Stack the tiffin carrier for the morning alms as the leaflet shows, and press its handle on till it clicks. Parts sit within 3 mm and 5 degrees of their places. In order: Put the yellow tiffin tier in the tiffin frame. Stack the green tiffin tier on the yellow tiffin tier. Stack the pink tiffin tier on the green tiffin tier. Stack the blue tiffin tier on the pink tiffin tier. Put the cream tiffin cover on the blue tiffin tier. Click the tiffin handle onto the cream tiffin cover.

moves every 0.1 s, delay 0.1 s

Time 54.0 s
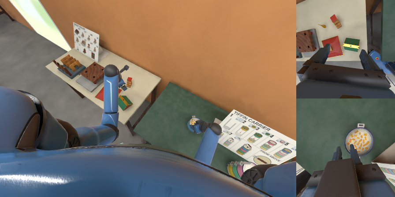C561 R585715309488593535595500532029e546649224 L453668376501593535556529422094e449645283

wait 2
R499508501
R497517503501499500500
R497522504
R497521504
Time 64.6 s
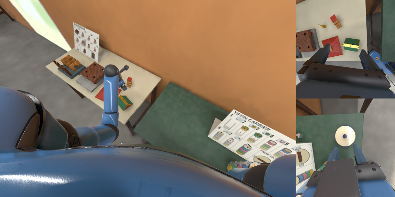C561 R673709187533593484455501411049e579645223 L453668376501593535556529422094e449645283

R515528496
R508519499499499499500
R504512500
R502507500
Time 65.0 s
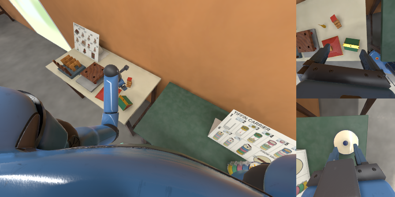C561 R677719185533593484456500410049e585642221 L453668376501593536556529422094e449645283

R501503500
hold
hold
hold
R500500500
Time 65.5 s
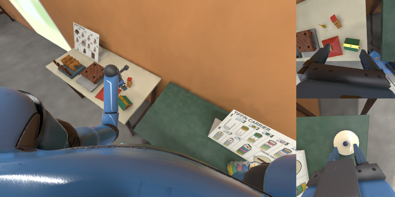C561 R678720185534593483456500410049e586642221 L453668376501593536556529422094e449645283

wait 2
R503509499
R505518498
R506523498
R506524498
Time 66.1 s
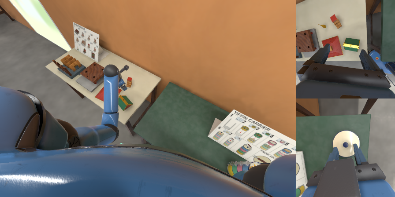C561 R679725184534593483456500410049e591640219 L453668376501593535556529422094e449645283

R504519498
R502512499
R500507500
R500504500
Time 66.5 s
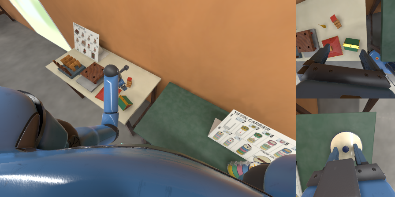C561 R681733184533593483456500410049e597636217 L453668376501593536556529422094e449645283

hold
hold
R501500500500501500460
R500500500500501500460
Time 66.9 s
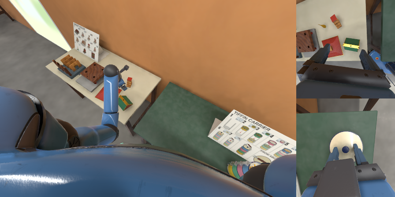C561 R681733184534593483455500410049e598636216 L453668376501593536556529422094e449645283

R500499500500500500460
R500499500500500500460
R500499500500500500473
hold
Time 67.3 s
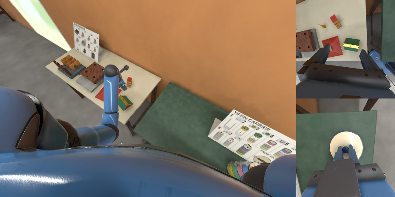C561 R681733184533593483455500411021e598636217 L453668376501593536556529422094e449645283

hold
hold
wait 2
R500489500
R501477500
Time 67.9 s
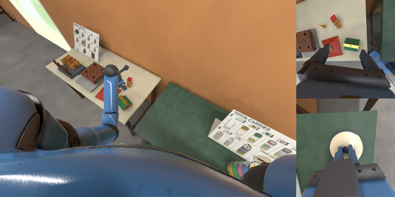C561 R681733184533593483455500411020e598636217 L453668376501593536556529422094e449645283

R501463503500499500500
R502451505
R504445507500499500500
R505445508500498500500
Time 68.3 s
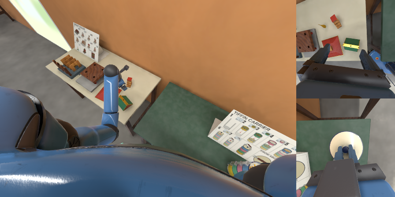C561 R682712186534593484456500410020e588641221 L453668376501593536556529422094e449645283

R505444511500498500500
R504445514500498501500
R502446518500497501500
R499447523500497500500
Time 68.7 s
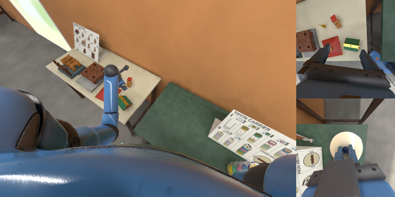C561 R683687192534593485460500409020e587642223 L453668376501593536556529422094e449645283

R495452530500497500500
R491458537500496500500
R486468544500496500500
R482479549500495501500
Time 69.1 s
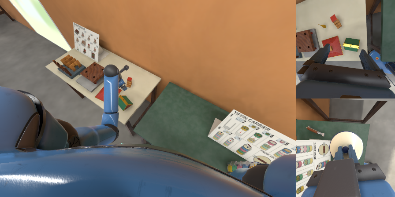C561 R681670205535592486464500407020e586643226 L453668376501593536556529422094e449645283

R479490551500495501500
R477499552500495500500
R476504552500495500500
R475506551501495500500
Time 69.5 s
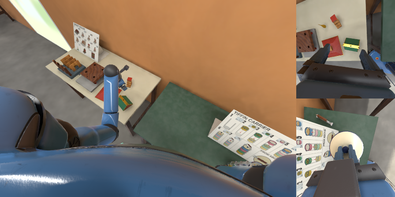C561 R670667231536593489472499404020e577646234 L453668376501593535556529422094e449645283

R478508543501494500500
R483509533500494500500
R489508522500494500500
R493507512501495500500
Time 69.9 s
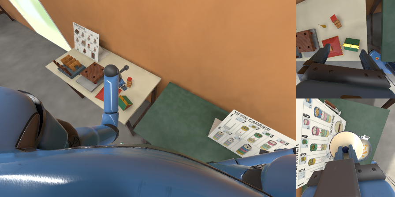C561 R663670246537593491479499402020e571647236 L453668376501593535556529422094e449645283

R496506505501497500500
R498504502500498500500
hold
R500500500500499500500
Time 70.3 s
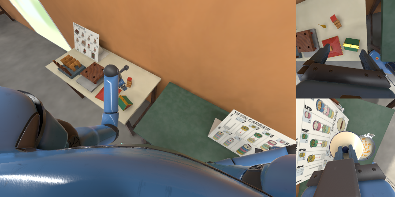C561 R662672248537593494484500401020e567648236 L453668376501593536556529422094e449645283

hold
hold
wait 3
R495501492
R491502483
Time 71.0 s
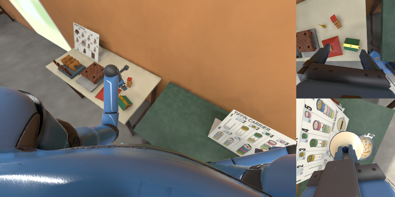C561 R662672248537593494484500401020e566648236 L453668376501593535556529422094e449645283

R487503473
R484505468
R486509472
R491513481
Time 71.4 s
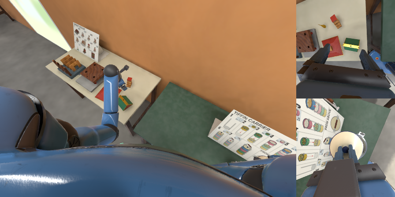C561 R656675236537593494485500401020e558649233 L453668376501593535556529422094e449645283

R496517491
R499519498
R499516500
R499511500
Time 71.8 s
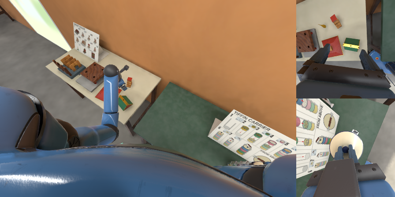C561 R654683232537593494484500401020e554649233 L453668376501593535556529422094e449645283

R500506500
R500504499
hold
hold
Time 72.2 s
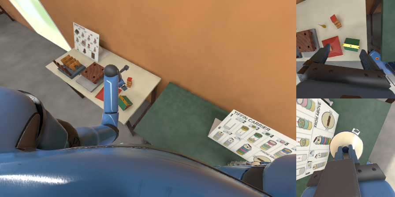C561 R654685232537593494484500401020e554649233 L453668376501593536556529422094e449645283

hold
R500500500500500501522
hold
hold
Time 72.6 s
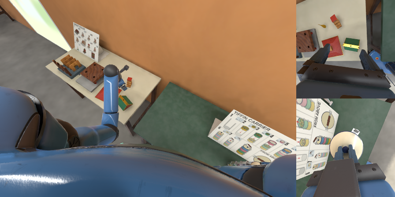C561 R654685232537593494484500401020e555649233 L453668376501593535556529422094e449645283

hold
hold
hold
R500498500
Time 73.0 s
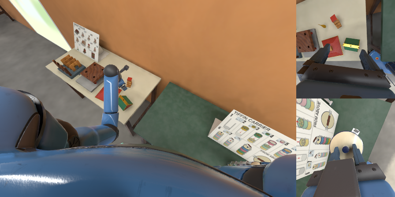C561 R654685232537593494484500401042e554649233 L453668376501593535556529422094e449645283

R500490500
R500481501
R501476505500499500500
R503477513500497500500
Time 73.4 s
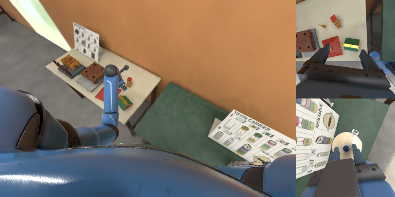C561 R654678233537593494485500401042e557649233 L453668376501593536556529422094e449645283

R505486527500493501500
R507495541501490502500
R506506549501488502500
R505513551500486501503
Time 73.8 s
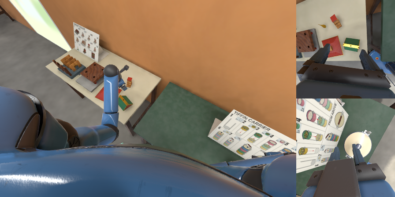C561 R657676250535594500499500400042e563649235 L453668376501593536556529422094e449645283

R503517541501487501500
R501518528502488501500
R500516514502491501500
R500512504502494500500
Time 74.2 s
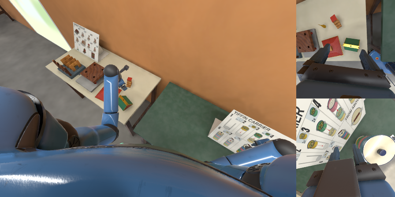C561 R658682262533594506515501401045e564648236 L453668376501594535556529422094e449645282

R501508500502496500500
R500505499
R500502500
hold
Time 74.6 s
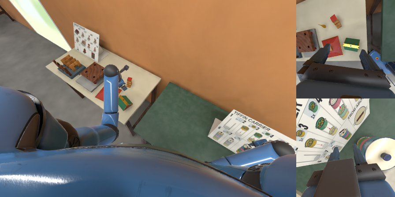C561 R658686263533594509520503402045e564649236 L453668376501593536556529422094e449645283

hold
hold
B499497500
B497492500
B495486500
